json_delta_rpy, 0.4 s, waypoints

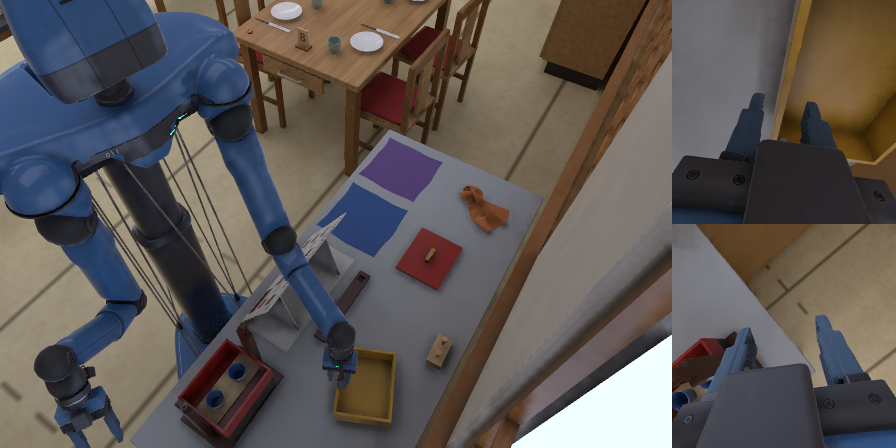R 373 -447 371, 56 -19 -81, -32 -95 0, 61. L 586 92 97, 10 -12 -99, 80 59 0, 39. Base. Camera 902 -240 1531, -41 41 -82, 71 70 0

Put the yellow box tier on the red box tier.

{"right": {"position": {"x": 0.3, "y": 0.1, "z": -0.1}}, "left": {"position": {"x": -0.5, "y": -0.2, "z": -35.5}, "grip": 0.38}}
